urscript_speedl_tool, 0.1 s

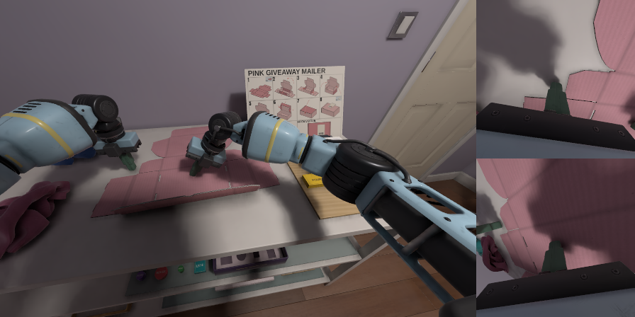R -150 377 380, -56 83 -1, 82 56 13, 0. L -371 376 406, 1 100 0, 99 -1 14, 0. Base. Head -9 40. Camera 393, 0 64 77, 100 0 0

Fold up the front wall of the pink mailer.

speedl(in_tool([0.000, 0.000, 0.000, 0.00, 0.00, 0.00]), a=5) # right
rq_move(255) # right
speedl(in_tool([-0.001, 0.002, 0.027, 0.03, -0.02, -0.02]), a=5) # left
rq_move(254) # left
set_base([0.000, 0.000, 0.00])
set_head([0.00, 0.00])
